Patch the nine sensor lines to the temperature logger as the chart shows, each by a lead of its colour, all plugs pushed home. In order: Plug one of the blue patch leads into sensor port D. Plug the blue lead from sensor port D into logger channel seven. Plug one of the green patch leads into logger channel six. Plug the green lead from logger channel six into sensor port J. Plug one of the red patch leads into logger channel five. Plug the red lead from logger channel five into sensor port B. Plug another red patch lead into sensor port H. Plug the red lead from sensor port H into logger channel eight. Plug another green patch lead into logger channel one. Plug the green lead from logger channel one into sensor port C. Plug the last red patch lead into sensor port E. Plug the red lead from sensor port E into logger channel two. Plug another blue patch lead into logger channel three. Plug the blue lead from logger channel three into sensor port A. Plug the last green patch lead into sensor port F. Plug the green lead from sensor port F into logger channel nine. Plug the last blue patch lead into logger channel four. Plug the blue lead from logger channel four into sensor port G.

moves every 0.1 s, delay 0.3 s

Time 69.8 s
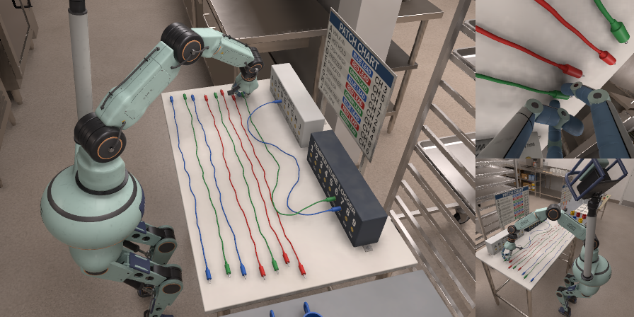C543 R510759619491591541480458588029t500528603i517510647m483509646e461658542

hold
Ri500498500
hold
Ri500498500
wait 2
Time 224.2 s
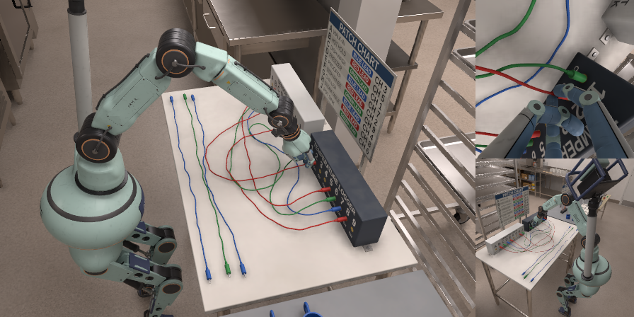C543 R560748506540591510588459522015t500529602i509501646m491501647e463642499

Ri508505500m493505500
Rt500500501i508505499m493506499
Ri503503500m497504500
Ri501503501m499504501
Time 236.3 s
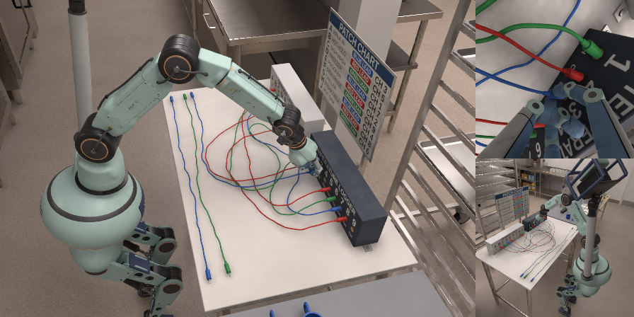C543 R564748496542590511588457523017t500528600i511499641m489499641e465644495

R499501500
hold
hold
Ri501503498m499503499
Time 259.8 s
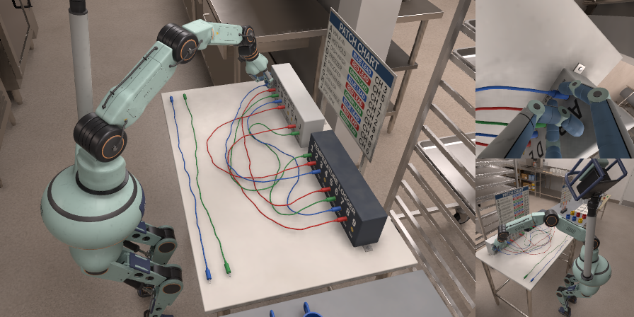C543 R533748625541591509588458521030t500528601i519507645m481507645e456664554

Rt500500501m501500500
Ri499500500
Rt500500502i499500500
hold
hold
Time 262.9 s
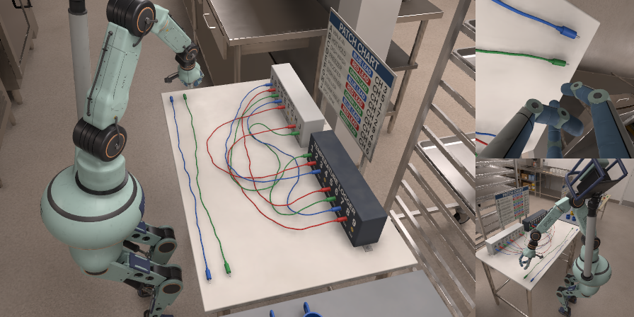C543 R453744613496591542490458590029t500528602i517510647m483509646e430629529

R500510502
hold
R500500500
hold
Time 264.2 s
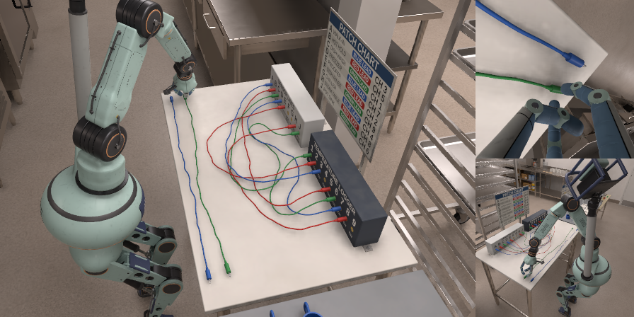C543 R449756615490591540479458588029t500528602i517510647m483509646e434634537

R500504500
R500503500
R500502500
R500502500
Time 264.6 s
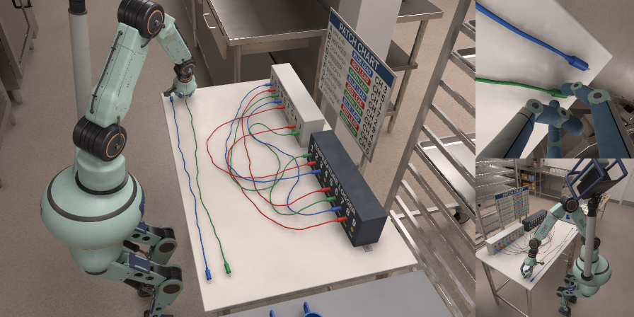C543 R449759615490591540479458588029t500528602i517510647m483509646e435635538

R500502500
R500502500
R500500500
Ri500499500m501501501
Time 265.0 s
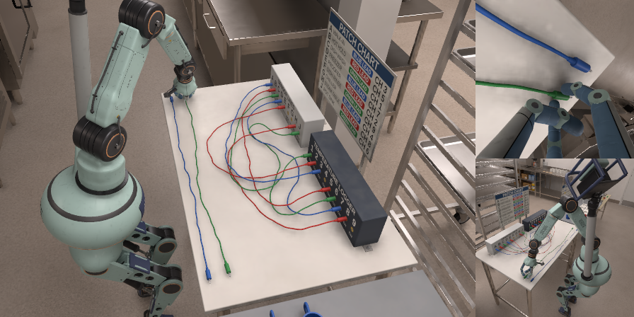C543 R449760615490591541479458588029t500528602i517510647m483509646e435635538

hold
hold
hold
Rm500499499
hold
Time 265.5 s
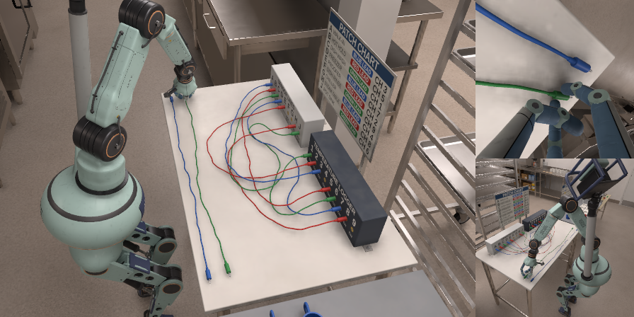C543 R449759615490591541479458588028t500528602i517509646m484510647e435635538

Rm500498499
R500499500m499500500
Ri500501500
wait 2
Ri491494499m510495499
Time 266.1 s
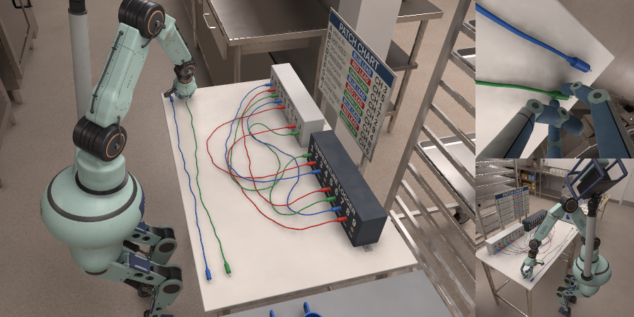C543 R449759615490591540479458588028t500528602i517510646m483509646e435635538

Ri484490491m516491491
Ri484490490m516491490
Ri484492490m516492490
Ri482495489m518496489
Ri480499489m520500489
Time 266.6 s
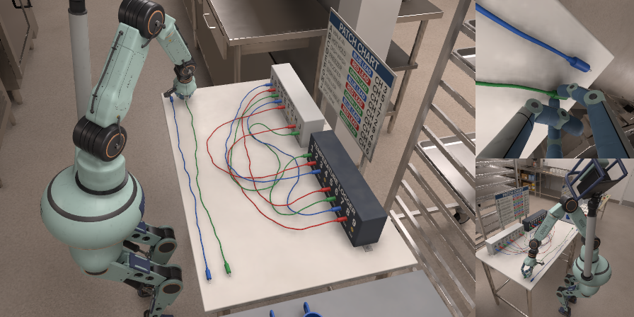C543 R449759615490591541479458588018t500528602i511503644m489502643e435635538

hold
Rt500500498
hold
hold
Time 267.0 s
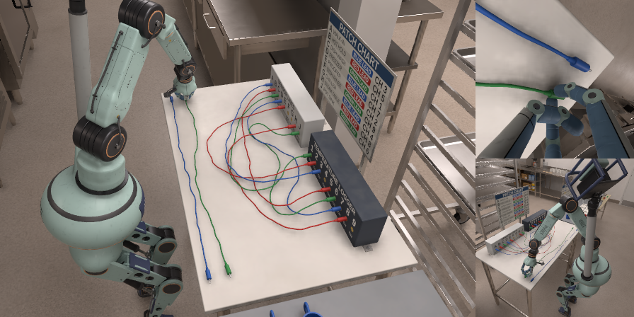C543 R449759615490591541479458588017t500528602i511502643m489501643e435635538

R500491500500502500500
R501481499500505500500
R509476494500510500500
R519478490500514501500
R527486485500516501500
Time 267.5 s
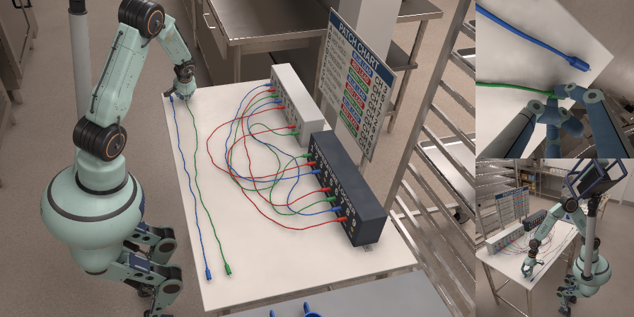C543 R449756616491591541481458589017t500528600i511502643m489502643e433633536

R533493482500518500500
R536496481500518499500
R536496481500518500500
R537496481500519500500
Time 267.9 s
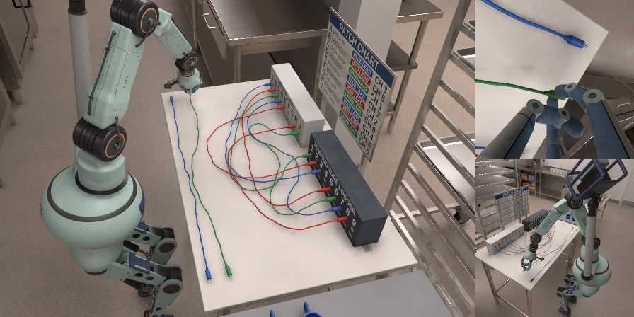C543 R458749610500591542501458591017t500528601i511502643m489502643e432629528

R536496481499519499500
R536496481499518499500
R536496481500518500500
R536496481500518500500
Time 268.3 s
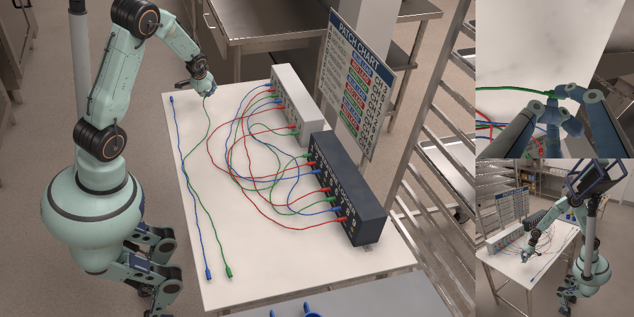C543 R475747602511591541527458587017t500528600i511502643m489502643e434628524

R536496480500519499500
R536496481499519499500
R537496481499519500500
R536496481500518500500
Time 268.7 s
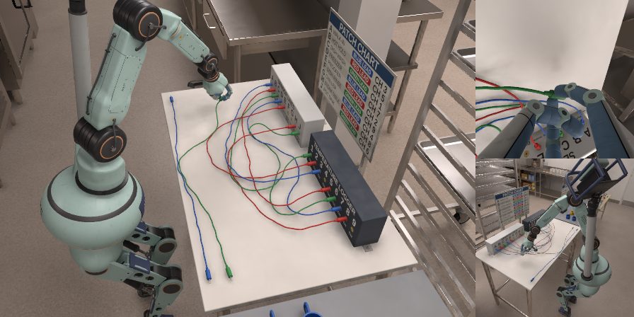C543 R491745593522591536549458576017t500528600i511502643m489502643e436628522

R536496481500518499500
R537496481500519499500
R536496482499519500500
R537496481499519500500
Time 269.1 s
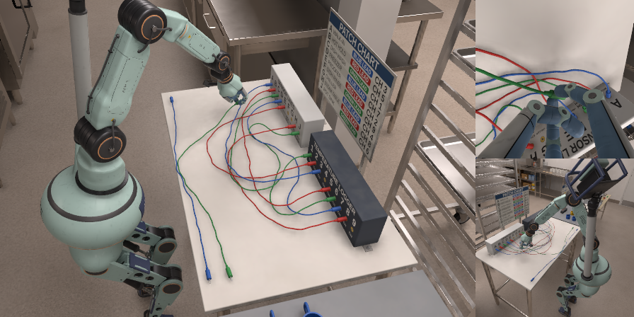C543 R507743584531591528569458559017t500528601i511502643m489502643e440630521

R537498483500518499500
R536504489500516499500
R534510495500513499500
R527512500500509499500
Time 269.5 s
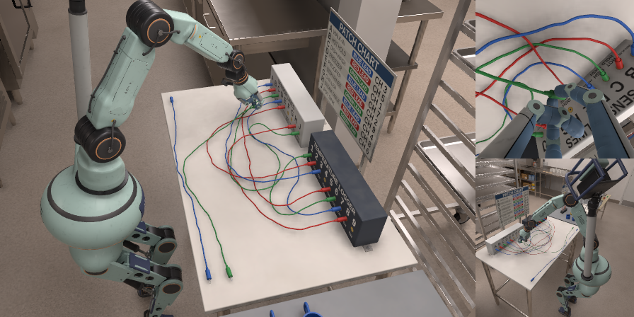C543 R523741576537591518583459538017t500528600i511502643m489502643e446633522

R517510502500505500500
R508506502
R502502501
R499500500500500499500
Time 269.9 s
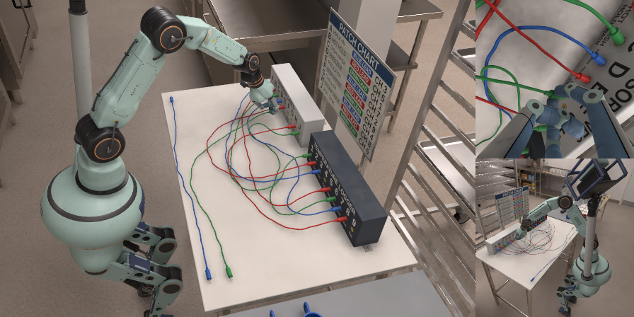C543 R537746574540591511588458523017t500528601i511502643m489502643e453640525

hold
hold
R505502502499500500500
R509505502
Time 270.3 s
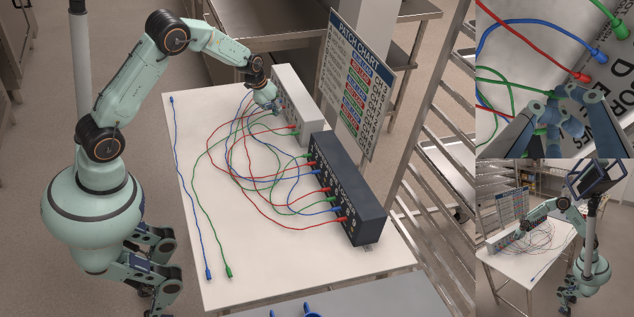C543 R538747574541591511588458522017t500528600i511502643m489502643e454640526

R510505502
R509502502
R507500502
R506500502
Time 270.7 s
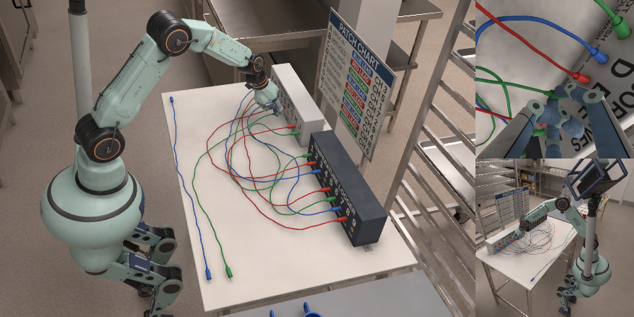C543 R540748574541591510588458522017t500528600i511502643m489502643e456643527

R506501501
R507500501500500500500
R507499502
R506499502
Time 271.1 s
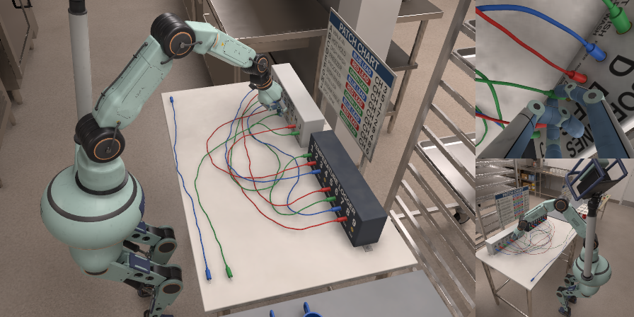C543 R543748575540591510588458522017t500528601i511502643m489501643e458645528

R505500501
hold
R501501500
R499501500
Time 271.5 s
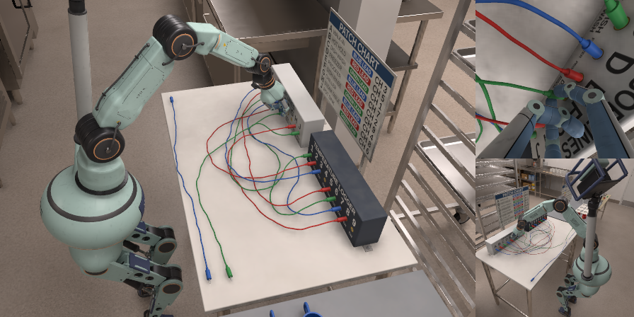C543 R545748576540591509588459522017t500528600i510500642m489500642e459646528

hold
hold
hold
hold
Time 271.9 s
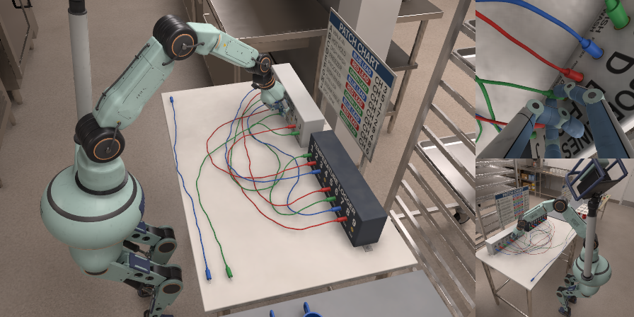C543 R545748576540591510588458522017t500528601i510501642m489500642e458646528

Ri508504499m492504499
hold
Ri508504499m492504499
Rt500500501i509506501m491506501
Ri503505503m498505503
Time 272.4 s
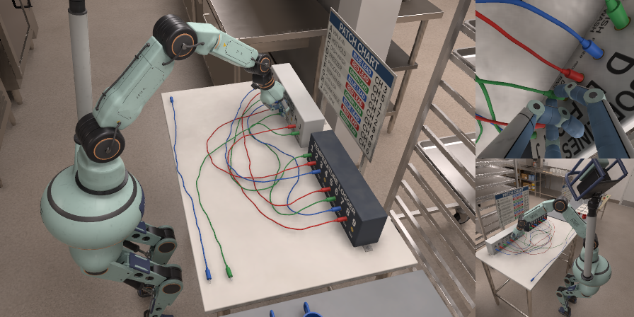C543 R545748576540591510588458522022t500528600i514503641m486502641e458646528

Rt500500502i498503504m502504504
Ri495501503m505501503
Ri497500503m503501503
hold
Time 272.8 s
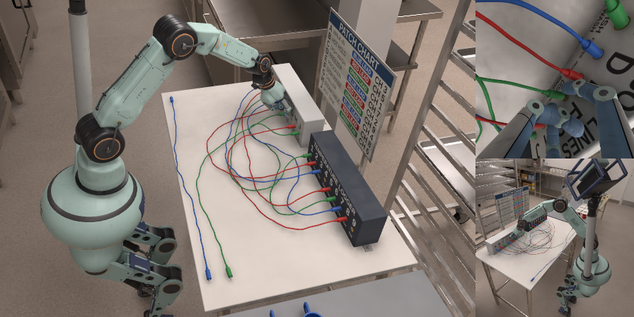C543 R545748576540591510588458522032t500528602i520509644m480508644e458646528

hold
hold
R495501498m501500500
R489502497
R488501497i499501500
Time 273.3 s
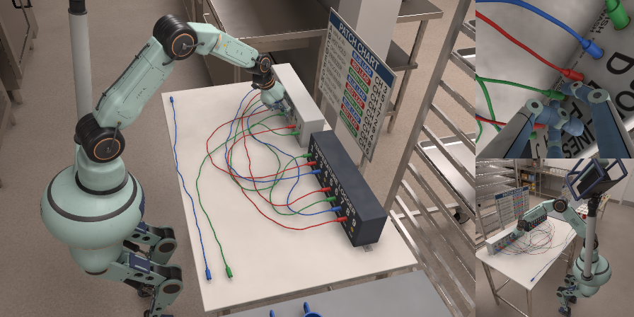C543 R545748576540591510588458522029t500528603i517509647m483509647e458646528

R491501497
R495502498500501500500
hold
hold
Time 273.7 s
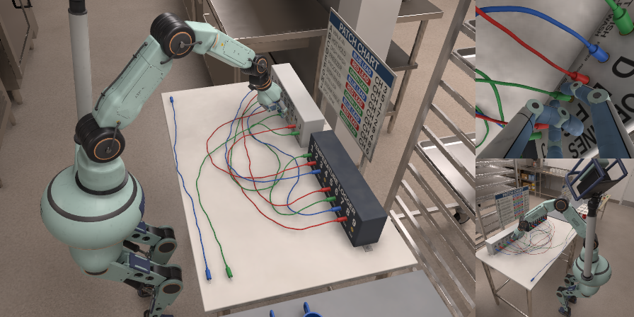C543 R541749574541591510588458522028t500528603i517509647m483509647e456643527

hold
Ri492495500m508496501
hold
Ri492495500m509495500
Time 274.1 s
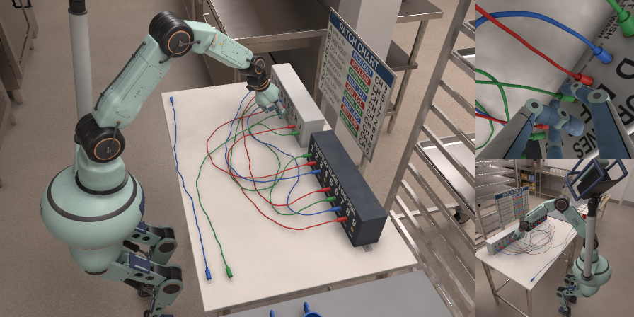C543 R540749574541591509588458521028t500528603i516510647m484509647e456643527

Ri492495498m509495498
Ri488494496m513493495
Ri487494495
R500500500i485495494
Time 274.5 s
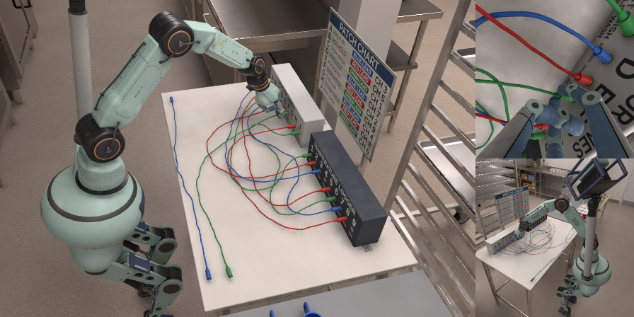C543 R540749574541591509588458521020t500528603i511505648m489505649e456643527

Ri484497492
Ri484499492
hold
hold
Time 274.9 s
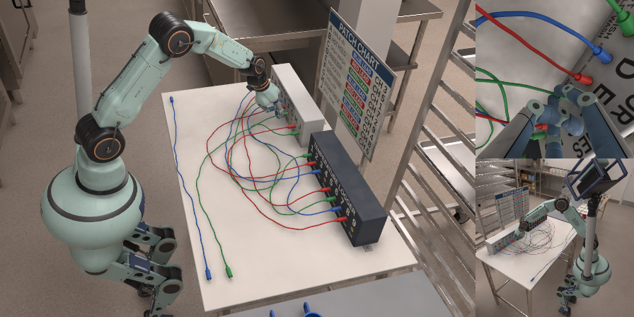C543 R540749574541591509588458521015t500528603i508502648m490502648e456643527

hold
R500499500
R502498500
R504497501
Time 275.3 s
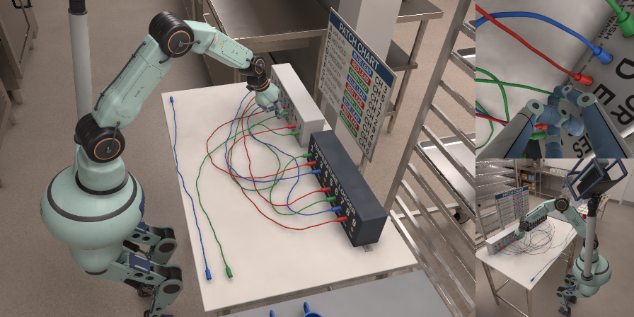C543 R540749574541591509588458521015t500528603i507503647m490503649e456643527

R506498501
R507499502
R508499502
R509499502t500500499i502510501
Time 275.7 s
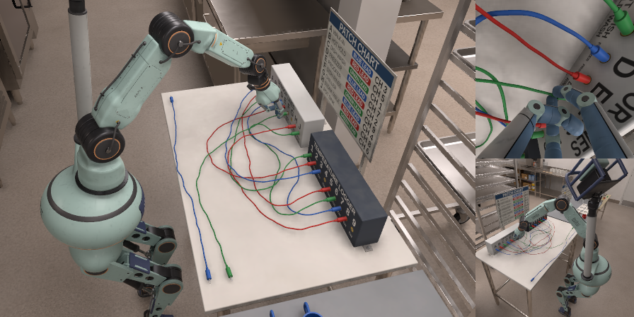C543 R541748574541591509588458522015t500528603i506500646m489500648e456643527

R509500502i503518502
Rt500500501i504519503
Rt500500501i505520505
Ri504519506
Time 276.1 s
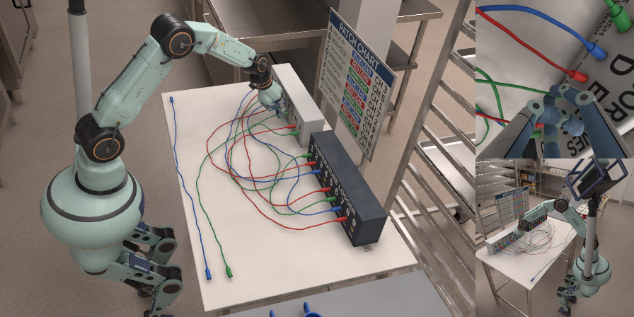C543 R543748575540591509589459522016t500528602i509497645m491495646e457645528

Rt500500498i500517505
hold
R505499501
hold
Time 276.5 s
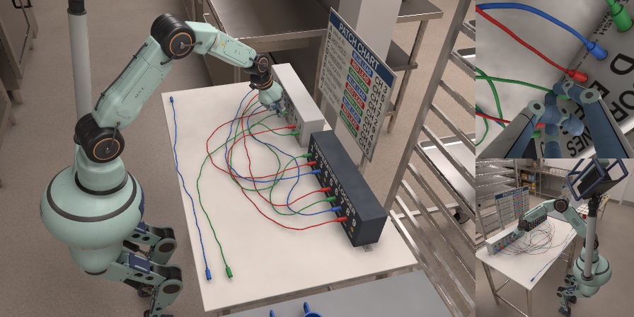C543 R543748575540591509589459522016t500528602i512498646m494496646e457645528

R507499501
R509500502
hold
hold
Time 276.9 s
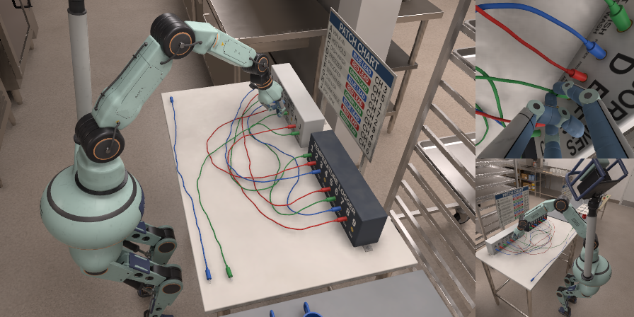C543 R543748575540591509589459522016t500528601i512498646m494496646e457644527

hold
R506499501
R506498501
R508499501
R509499502
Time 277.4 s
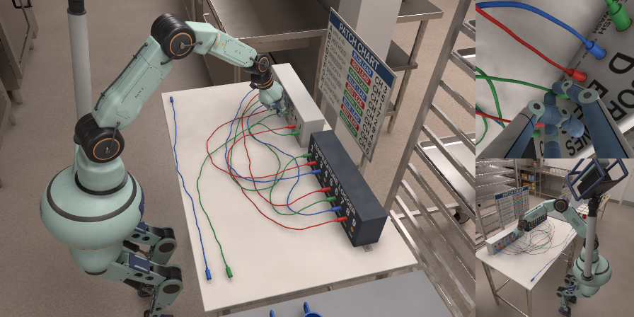C543 R543748575540591509589459522017t500528601i513497646m494495645e458645527

R509499502
hold
hold
Rt500500501i507505500m491505503
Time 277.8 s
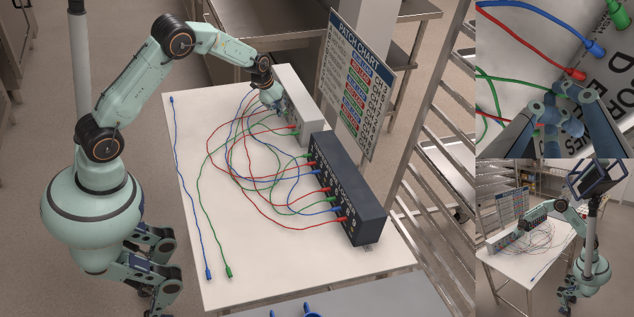C543 R544748575540591509589459522018t500528601i513496646m494494645e458645528

Rt500500502i508505500m492505501
Ri507505499m493506500
Ri508503499m494507500
Rt500500498i502504500m492508502
Ri498506501m495508502
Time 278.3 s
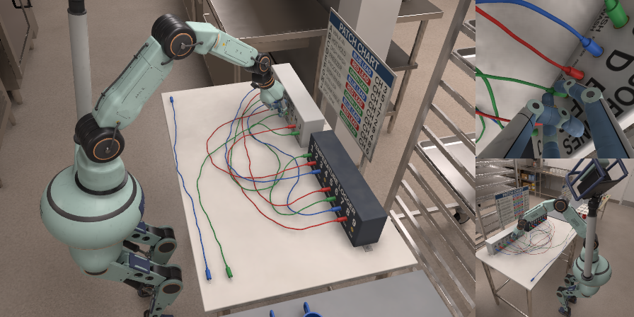C543 R546747575540591509588459522023t500528602i518500646m488497646e458645528

Ri495506501m498507501
Rm501505500
Ri497503501
Rt500500501
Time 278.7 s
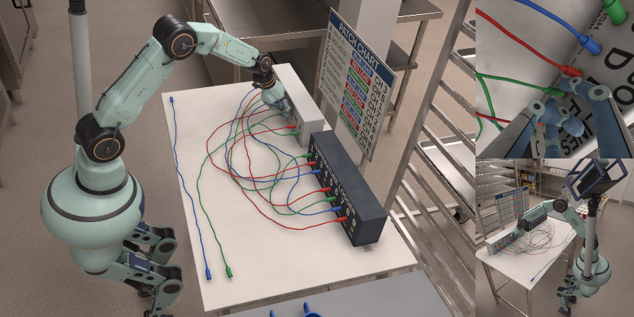C543 R546747575541591509588458521029t500528601i520505646m482505647e458645528

hold
Rt500500502
hold
R495502499
R489504498500499499500
R488504498
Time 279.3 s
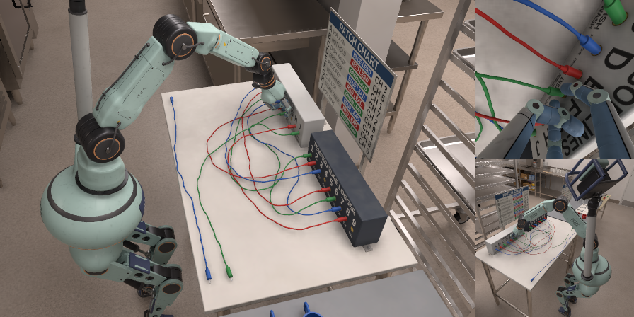C543 R546747575541591509588458521028t500529602i517509647m483509647e458645528

R491504498
R495503499
hold
hold
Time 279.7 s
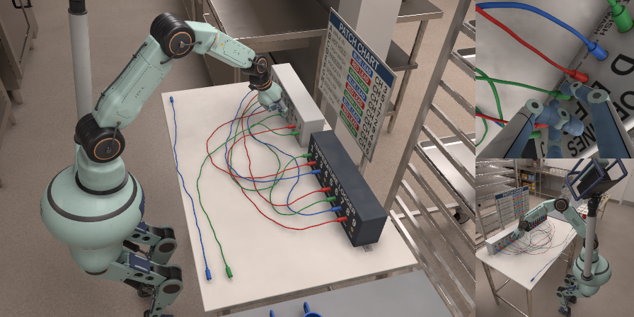C543 R542749574542590510588457522028t500529603i517509647m483509647e456643527

hold
Ri492495500m508496500
hold
Ri491495500m509495500
Ri492496498m508496499
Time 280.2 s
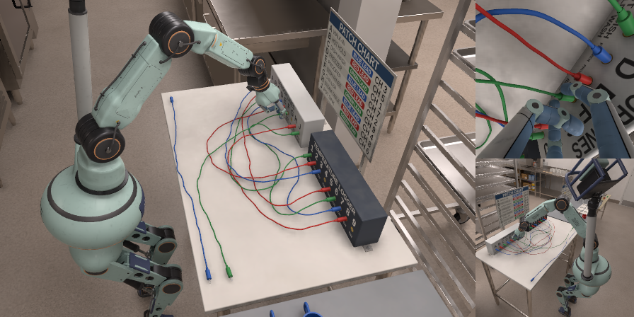C543 R541749574541590510588457522027t500529603i516509647m484509647e456643527

Ri488496496m511495497
Ri486496495m513496496
Ri484497494m515496494
Ri483498492m517497492
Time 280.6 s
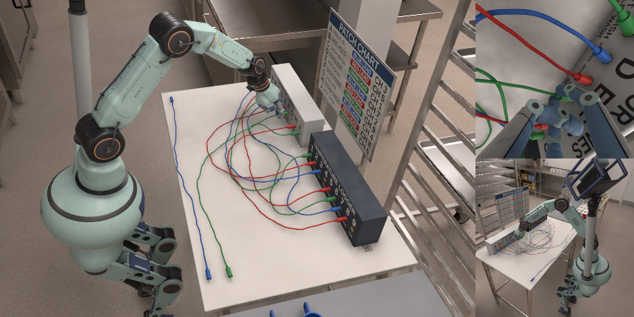C543 R541749574541590510588457522017t500528603i510504648m490504648e456643527

Rt500500498i483500491m515500492
hold
hold
hold
R501498500
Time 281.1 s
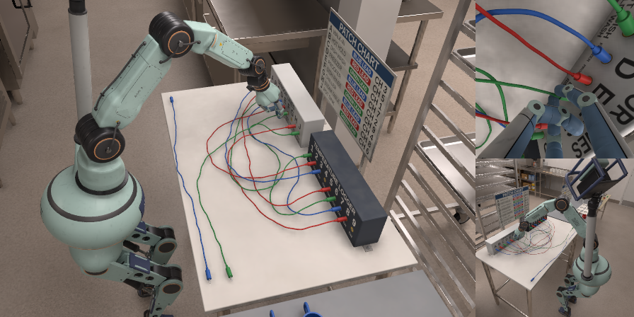C543 R541749574541590510588457522015t500528602i508503648m491503648e456643527

R502497501
R504497501
R506497502
R508497502
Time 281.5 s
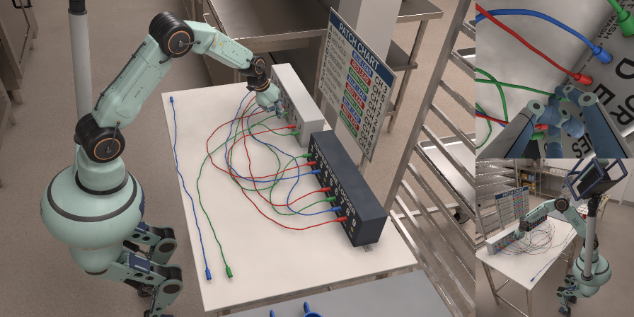C543 R541749574541591510588458522016t500528601i508503647m491504648e456643527

R509498502
R509499502i499506501m504506500
R509499502t500499499i498512501m506512500
R508499502501500499500i498516502m505514500
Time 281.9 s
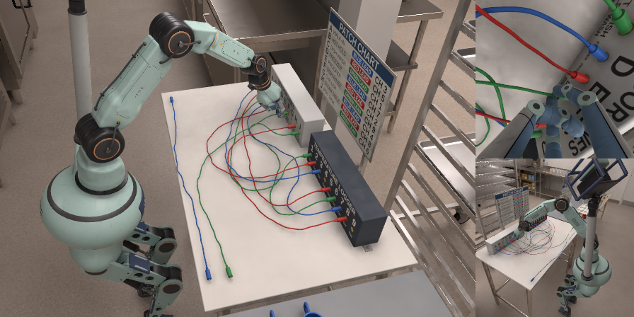C543 R542748575541591509588458522015t500528601i508499646m490499646e457644527

Ri500517503m504514501
Ri501517504m503515502
Rt500501501i501518504m502516503
R507499502
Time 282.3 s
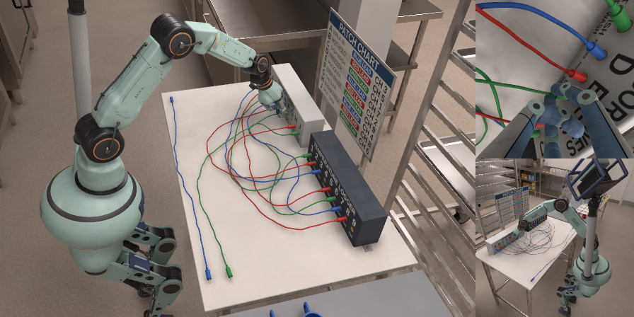C543 R543748575541591510588458522015t500528600i509497645m491497645e457644527

R506499503
R506500504
R508500504
R510499504
R511499504
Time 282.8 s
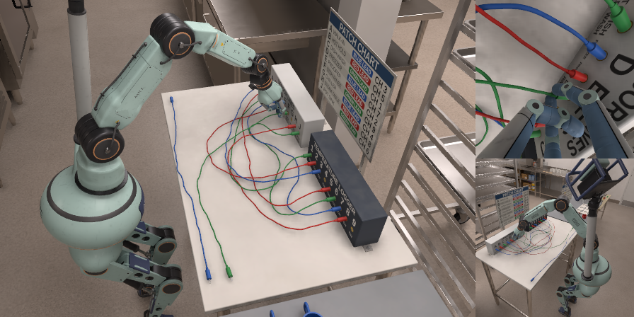C543 R543748575541591510588458522016t500528601i510499646m490498646e457644527

hold
Ri494499498m505511501
Ri489488494m504514503
Ri505494498m493513503
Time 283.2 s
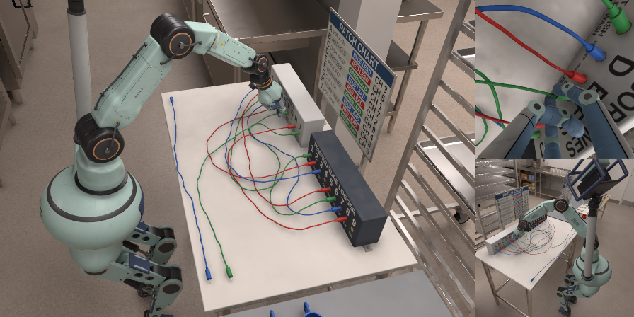C543 R544748575541591510588458522021t500529601i512510649m490495645e458645528

R504500502t500500501i512498499m497512500
Rt500500502i511498499m498515501
Ri508503498m495510499
Ri499503499m491504499
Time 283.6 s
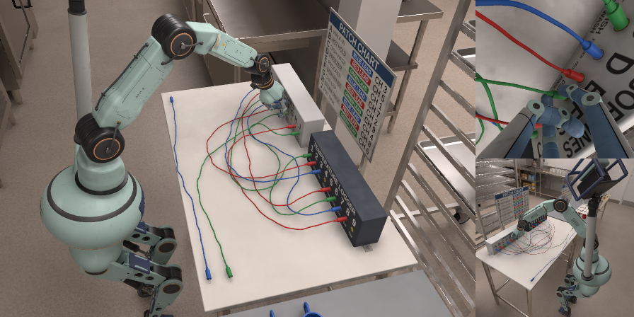C543 R544748576541591510588458522022t500529601i513506648m487495644e458645528

Rt500500498i496504500m486498500
Rt500499497m495497501
Rt500499498i497501500m502500502
Rm507503502
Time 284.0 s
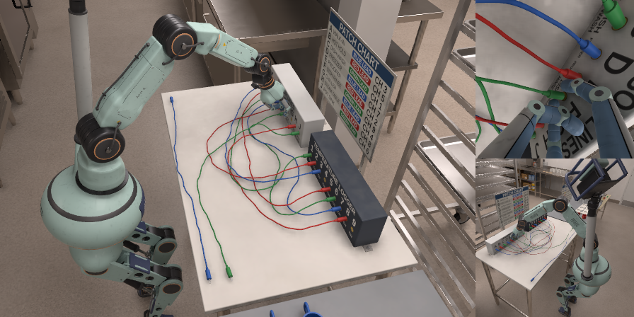C543 R545748576542590510588457522031t500528603i521508646m481507644e458645528

Rm506503501
Rt500500501m504502501
Rm502502500
Rt500501502
